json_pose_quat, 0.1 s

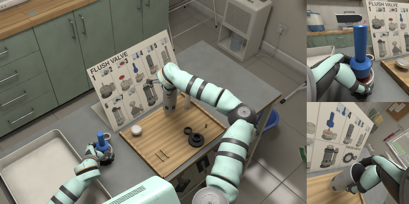R 577 -501 168, 0 0 -100, 59 -81 0, 53, tips 13 8 105, 21 73 105, 5 73 105. L 574 -152 48, 7 -68 -73, -100 -10 0, 62, tips 12 -2 105, 17 -77 106, 3 -77 105. Base. Camera -89 132 1129, 51 -42 -75, -63 -78 0
{"right": {"position": [0.577, -0.501, 0.168], "rotation": [0.001, -0.951, -0.309, -0.002], "gripper": 0.053, "thumb": [0.013, 0.008, 0.105], "index": [0.021, 0.073, 0.105], "middle": [0.005, 0.073, 0.105]}, "left": {"position": [0.574, -0.152, 0.048], "rotation": [0.245, 0.690, -0.625, 0.271], "gripper": 0.062, "thumb": [0.012, -0.002, 0.105], "index": [0.017, -0.077, 0.106], "middle": [0.003, -0.077, 0.105]}, "base": [0.000, 0.000, 0.000]}

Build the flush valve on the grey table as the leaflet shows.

{"right": {"position": [0.578, -0.502, 0.173], "rotation": [0.000, -0.951, -0.309, -0.002], "gripper": 0.038, "thumb": [0.014, 0.033, 0.101], "index": [0.019, 0.060, 0.104], "middle": [0.005, 0.061, 0.103]}, "left": {"rotation": [0.245, 0.690, -0.625, 0.270], "gripper": 0.047, "thumb": [0.013, -0.027, 0.103], "index": [0.017, -0.060, 0.106], "middle": [0.003, -0.068, 0.105]}}
